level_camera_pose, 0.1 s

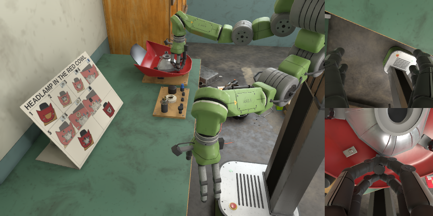R 76 671 1243, -1 100 0, 54 0 84, 0, tips 18 -3 145, 18 5 146, -18 5 146, -18 -4 145. L 103 605 462, 0 100 0, -20 0 98, 126, tips 18 74 147, 18 -74 147, -18 -74 147, -18 74 147. Base. Camera 730, -1 61 79, 100 2 0
R519668561499600500554500584000t500500500i500500500m500500500r500500500 L526651366500600500480500598126t500500500i500500500m500500500r500500500 B500500500

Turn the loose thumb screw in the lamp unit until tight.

R519668561500600500588500547000t500540463i500447438m500447440r500551441
